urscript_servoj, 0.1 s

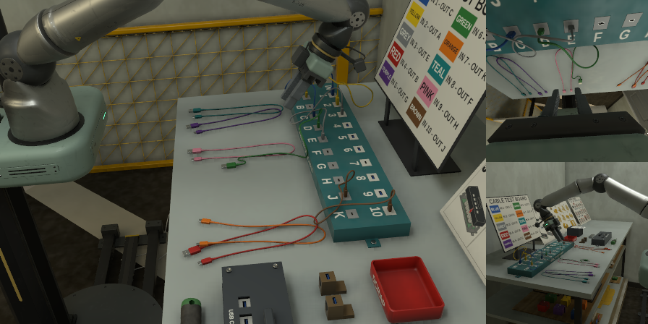R joints 17 58 30 63 -21 99 12, 581 -19 132, -57 0 -82, 0 -100 0, 30. Torso joints 564. Camera 432 -1041 656, 3 83 -55, 100 -7 -5
servoj([0.2899, 1.0139, 0.5265, 1.1075, -0.3583, 1.7241, 0.2093])
rq_move(185)
set_torso([0.564])

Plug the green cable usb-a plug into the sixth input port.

servoj([0.3400, 1.0295, 0.5290, 1.2179, -0.3738, 1.7076, 0.2137])
